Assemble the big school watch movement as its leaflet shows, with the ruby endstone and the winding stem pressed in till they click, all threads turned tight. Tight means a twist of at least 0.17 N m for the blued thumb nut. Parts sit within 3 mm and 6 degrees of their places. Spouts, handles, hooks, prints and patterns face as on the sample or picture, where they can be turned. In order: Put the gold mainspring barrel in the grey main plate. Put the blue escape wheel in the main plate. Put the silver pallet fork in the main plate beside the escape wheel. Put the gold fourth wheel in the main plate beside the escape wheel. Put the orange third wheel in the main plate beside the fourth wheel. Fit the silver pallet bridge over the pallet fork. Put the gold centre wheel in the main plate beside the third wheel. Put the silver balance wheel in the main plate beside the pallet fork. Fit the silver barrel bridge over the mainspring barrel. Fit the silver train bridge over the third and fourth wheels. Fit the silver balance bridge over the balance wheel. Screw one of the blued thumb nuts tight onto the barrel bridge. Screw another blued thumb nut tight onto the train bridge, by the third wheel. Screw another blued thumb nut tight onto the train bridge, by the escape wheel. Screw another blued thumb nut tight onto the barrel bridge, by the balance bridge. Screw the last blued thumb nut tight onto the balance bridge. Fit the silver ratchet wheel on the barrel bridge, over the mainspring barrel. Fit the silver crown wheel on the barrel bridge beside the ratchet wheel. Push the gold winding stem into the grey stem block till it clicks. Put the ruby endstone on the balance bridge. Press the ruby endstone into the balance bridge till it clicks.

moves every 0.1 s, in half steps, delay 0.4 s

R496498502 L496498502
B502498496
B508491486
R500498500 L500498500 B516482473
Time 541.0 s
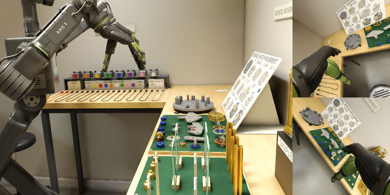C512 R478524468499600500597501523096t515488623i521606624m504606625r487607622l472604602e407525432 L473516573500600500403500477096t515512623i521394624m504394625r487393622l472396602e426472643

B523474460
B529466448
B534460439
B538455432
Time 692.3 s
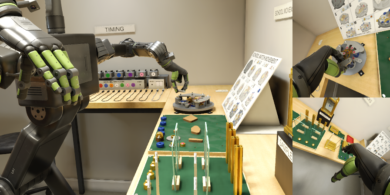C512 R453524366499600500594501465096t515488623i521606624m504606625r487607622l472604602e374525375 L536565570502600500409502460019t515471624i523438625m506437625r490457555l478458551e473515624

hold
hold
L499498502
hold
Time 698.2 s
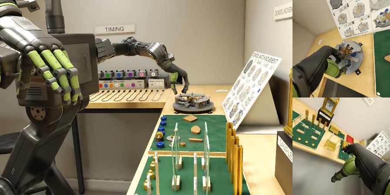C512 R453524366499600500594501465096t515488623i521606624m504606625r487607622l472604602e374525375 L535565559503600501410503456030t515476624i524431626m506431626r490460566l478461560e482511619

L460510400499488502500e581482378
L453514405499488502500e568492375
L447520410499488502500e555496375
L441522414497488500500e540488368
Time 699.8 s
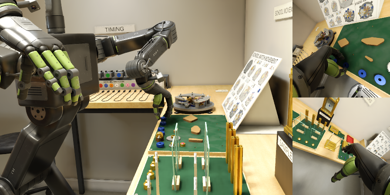C512 R454524366499600500594501465096t515488623i521606624m504606625r487607622l472604602e374525375 L511578506500600500423500437030t515476624i524431626m506431626r490460566l478461560e520498552

hold
L497502503
hold
hold
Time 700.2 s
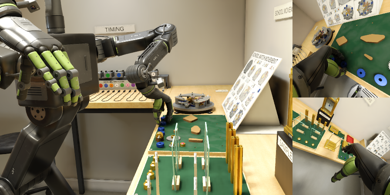C512 R454525366499600500594501465096t515488623i521606624m504606625r487607622l472604602e374525375 L510583506500600499423500437030t515476624i524431626m506431626r490460566l478461560e520501551

hold
hold
hold
hold
L499498504
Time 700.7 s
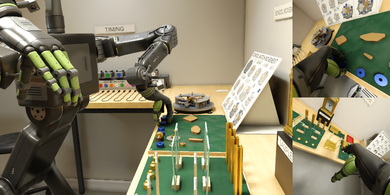C512 R454524366499600500594501465096t515488623i521606624m504606625r487607622l472604602e374525375 L510584506500600499423500437030t515476624i524431626m506431626r490460566l478461560e520502551

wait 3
Lt500495500i500507500m500506500
hold
Li500507500m500506500
Lt500496500i500507500m500506500
Lt500501500i500502499m500506500
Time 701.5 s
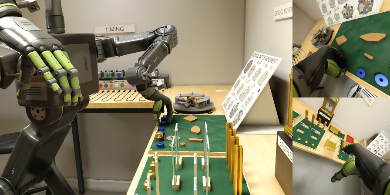C512 R454524366499600500594501465096t515488623i521606624m504606625r487607622l472604602e374525375 L510584506500600499423500437029t515475624i524431626m506431626r490460566l478461560e520502551

Lm500506500
Lt500495499i499505499m500501499
Lt501488497i499507499m500501498r500500497l501499498
Lt500490498i499506499
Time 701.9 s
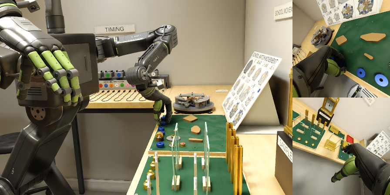C512 R454524366499600500594501465096t515488623i521606624m504606625r487607622l472604602e374525375 L510584506500600499423500437018t515472625i524439627m506439626r490460566l478461560e520502551

Lt501491498m500502499r500500497l501500497
L499496502r500500497l500500498
L499492502l500500498
L500486503r500500497l500500498
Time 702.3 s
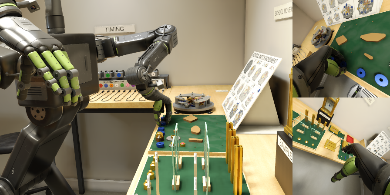C512 R454525366499600500594501465096t515488623i521606624m504606625r487607622l472604602e374525375 L510584506500600499423500437017t514472624i524440626m506440625r490460564l479460558e520502551

L500482503t502491498i499506498l500499498
L497480503m500503499r500499498l500499498
L497482503l500499498
L499486502r500499498
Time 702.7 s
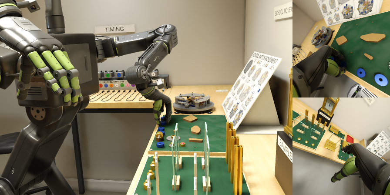C512 R454525366499600500594501465096t515488623i521606624m504606625r487607622l472604602e374525375 L510582506500600499423500437017t514472624i524440626m507440625r490460561l479460555e520501552

Lt502490498
Lr500499499
Li499507498r499499499l500499499
hold
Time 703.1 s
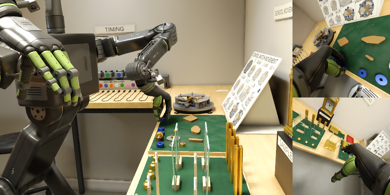C512 R454524366499600500594501465096t515488623i521606624m504606625r487607622l472604602e374525375 L510579506500600499423500437017t515472624i524440626m507440625r490459559l478459553e520499552

L502492507
L506480512r500499499
L517470529500498500500
L537466553500496500500l500500499e486472571
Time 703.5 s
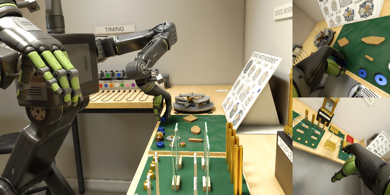C512 R454525366499600500594501465096t515488623i521606624m504606625r487607622l472604602e374525375 L510579506500600499423500437017t515472625i524440626m507440625r490458557l478459552e520499552

L550466572500494500500e478474593
L554464580500494500500e471480603
L555464581e465488600
L555466578500496500500e460492597
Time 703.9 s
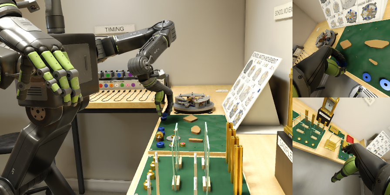C512 R454525365499600500594501465096t515488623i521606624m504606625r487607622l472604602e374525375 L513575510500600500423500436017t515472625i524440626m507440625r490457557l478458552e519497557

L556470577501494498500
L558474578501494498500
L557476582501494498500
L557482582500494500500
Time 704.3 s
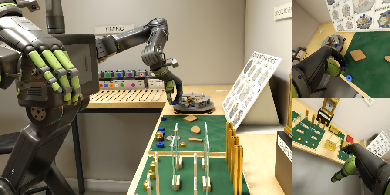C512 R454524366499600500594501465096t515488623i521606624m504606625r487607622l472604602e374525375 L527566529500600500426500433017t515472625i524440626m507440625r490457556l478458551e511492584

L560486582498494499500e459514554
L558492583501494498500
L560494582501496498500
L560500582501496498500e474532533
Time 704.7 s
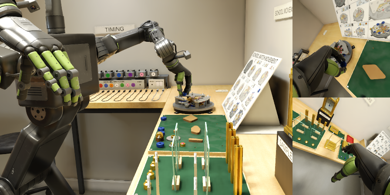C512 R454525366499600500594501465096t515488623i521606624m504606625r487607622l472604602e374525375 L539562544500600501429501430017t515472625i524440626m507440625r490457556l478458551e503494597

L560502585501494498500t503490498i498508497r500500499
L558504583501494498500
L553508574500494497500
L541520557
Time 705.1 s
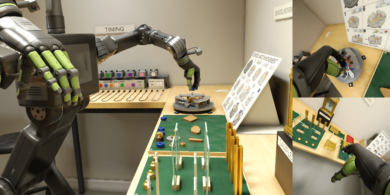C512 R454524366499600500594501465096t515488623i521606624m504606625r487607622l472604602e374525375 L552560562500600501432501427017t515472625i524440626m507440625r490457556l478458551e495499608

L527528537500498500500
L510528516
L500518503
L498506499
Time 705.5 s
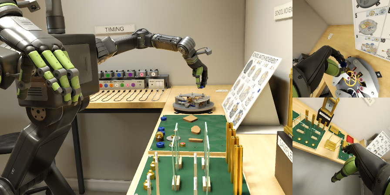C512 R454524366499600500594501465096t515488623i521606624m504606625r487607622l472604602e374525375 L565563580500600501435501424017t516472625i524440626m507440625r490457556l478458551e491504612

hold
L497498500
hold
hold
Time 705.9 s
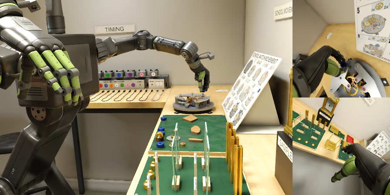C512 R454524366499600500594501465096t515488623i521606624m504606625r487607622l472604602e374525375 L567568582500600501435501424017t516472625i524440626m507440625r490457556l478458551e492505612

hold
L498498499
Lt501490498m499502500
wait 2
L498500499
L498504499
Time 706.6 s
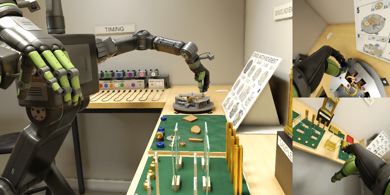C512 R454524366499600500594501465096t515488623i521606624m504606625r487607622l472604602e374525375 L567568582500600501435501424017t516472625i524440626m507440625r490457556l478458551e492505612

L498506499
L499504502
L499504502
L499504502
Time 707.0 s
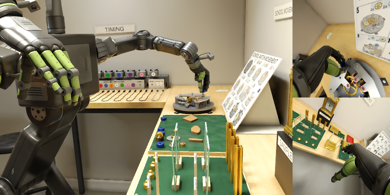C512 R454524366499600500594501465096t515488623i521606624m504606625r487607622l472604602e374525375 L567568582500600501435501424017t515472625i524441626m506440626r490457556l478458551e492505612

hold
hold
L497498503
L499494504
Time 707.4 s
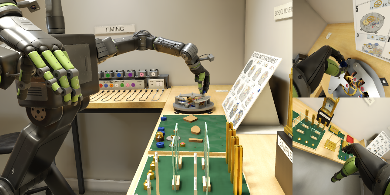C512 R454524366499600500594501465096t515488623i521606624m504606625r487607622l472604602e374525375 L567569582500600501435501424017t515472625i524441626m506441626r490457556l478458551e492506612

L499494504
hold
L498498499
L498502499t501490497m501501499
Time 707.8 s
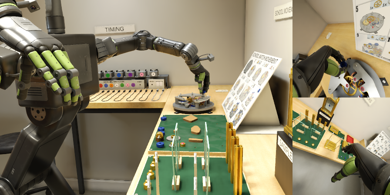C512 R454524366499600500594501465096t515488623i521606624m504606625r487607622l472604602e374525375 L567569582500600501435501424017t515472625i524441626m506440626r490457556l478458551e492506612

L497504500
L499504502
hold
hold
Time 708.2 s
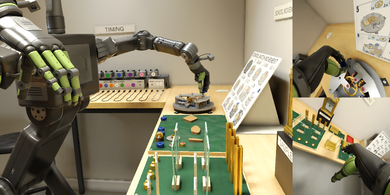C512 R454524366499600500594501465096t515488623i521606624m504606625r487607622l472604602e374525375 L567569582500600501435501424017t515472625i524441626m506440626r490457556l478458551e492506612

hold
L499500502
L499502502
hold
